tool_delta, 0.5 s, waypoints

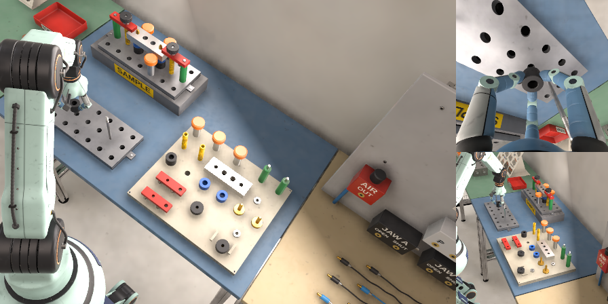R -326 1097 769, -9 100 4, -88 -10 46, 28, tips 0 -22 146, 20 11 146, -19 11 145. Base. Camera 1149, 14 86 50, 99 -16 0

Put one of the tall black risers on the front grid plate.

R502500503502501500486t500518492i478487487m520488488 B500500500
